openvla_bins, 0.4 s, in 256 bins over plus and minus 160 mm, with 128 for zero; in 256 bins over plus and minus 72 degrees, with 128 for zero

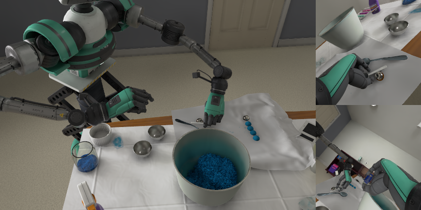R -38 -2 807, 76 24 60, 53 -76 -37, 17, tips 15 24 125, 15 69 126, 6 44 74, -10 40 66, -21 39 60. L 203 75 1038, -8 73 68, 25 -65 72, 8, tips 15 -30 125, 15 -63 125, 6 -44 75, -10 -40 66, -22 -39 60. Camera 763, -5 -75 -66

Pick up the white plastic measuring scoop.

128 128 128 128 128 128 46 128 128 128 128 128 128 128 128 128 128 128 128 128 128 128 127 128 127 128 128 128 0 128 123 128 129 133 128 128 128 128 128 128 128 128 128 128
